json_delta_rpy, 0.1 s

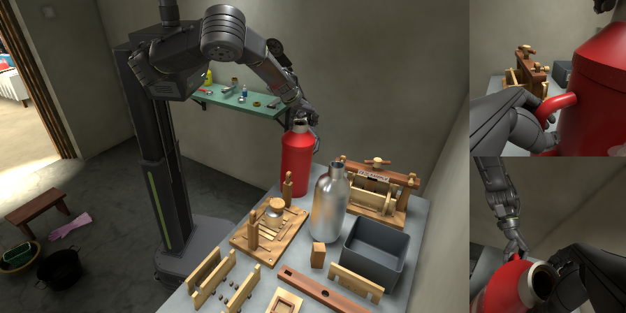R 516 -32 304, 0 0 -100, 77 64 0, 66, tips 12 1 105, 17 79 106, 3 81 106, -11 81 102, -23 81 89. L 544 49 142, -29 -68 -67, -92 39 0, 11, tips 12 -27 104, 18 -52 105, 3 -51 105, -11 -52 102, -23 -53 92. Base. Camera 553 -933 769, -25 79 -56, 96 27 -5

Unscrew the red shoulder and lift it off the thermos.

{"right": {"position": {"x": 0.4, "y": -0.1, "z": 0.3}, "rotation": {"roll": 0.2, "pitch": 0.3, "yaw": -10.7}, "grip": 0.75, "thumb": {"thumb_x": -1.0, "thumb_y": -14.8, "thumb_z": -0.4}, "index": {"index_x": 0.0, "index_y": 7.8, "index_z": -0.1}, "middle": {"middle_x": 0.0, "middle_y": 2.1, "middle_z": 1.0}}, "left": {"position": {"x": -0.2, "y": 0.4, "z": 0.1}}}
